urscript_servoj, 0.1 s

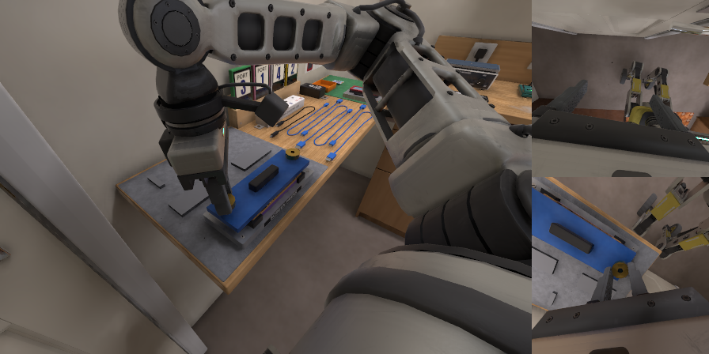R joints 108 45 -86 126 113 -101 -152, 307 -155 75, -6 -8 -99, -82 58 0, 27. L joints 10 118 36 122 141 -108 48, 230 290 221, 0 0 -100, 0 -100 0, 110. Torso joints 304. Base. Head -42 41. Camera 103 -56 303, 56 -50 -65, -67 -75 0
servoj([1.8849, 0.7862, -1.5008, 2.1964, 1.9725, -1.7642, -2.6543]) # right
rq_move(192) # right
servoj([0.1761, 2.0553, 0.6316, 2.1271, 2.4579, -1.8910, 0.8307]) # left
rq_move(0) # left
set_torso([0.304])
set_base([0.000, 0.000, 0.0000])
set_head([-0.7291, 0.7122])

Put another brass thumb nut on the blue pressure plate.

servoj([1.8779, 0.7886, -1.5041, 2.2005, 1.9647, -1.7585, -2.6511]) # right
rq_move(217) # right
